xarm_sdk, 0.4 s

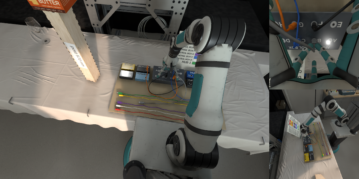R 627 45 108, 0 0 -100, 80 59 0, 127, tips 0 -118 127, 112 -36 129, 7 7 149, -50 70 147, -9 -4 148. Base. Camera 6 198 870, 46 8 -88, 17 -99 0
arm.set_servo_cartesian([627.3, 44.9, 108.3, 179.9, 0.0, 126.5])
arm.set_gripper_position(682)
arm.move_thumb(0.0, -118.5, 126.8)
arm.move_index(111.8, -36.0, 129.4)
arm.move_middle(6.8, 7.3, 148.6)
arm.move_ring(-50.5, 69.5, 147.0)
arm.move_little(-8.8, -4.2, 148.4)
base.move(0.0, 0.0, 0.0)

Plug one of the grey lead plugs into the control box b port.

arm.set_servo_cartesian([627.2, 45.2, 99.1, 180.0, -0.1, 126.5])
arm.set_gripper_position(602)
arm.move_thumb(0.0, -118.3, 126.6)
arm.move_index(111.7, -36.0, 129.5)
arm.move_middle(1.4, 5.1, 145.1)
arm.move_ring(-50.5, 69.4, 147.1)
arm.move_little(-5.3, 0.7, 144.9)
base.move(0.0, -0.1, 0.0)
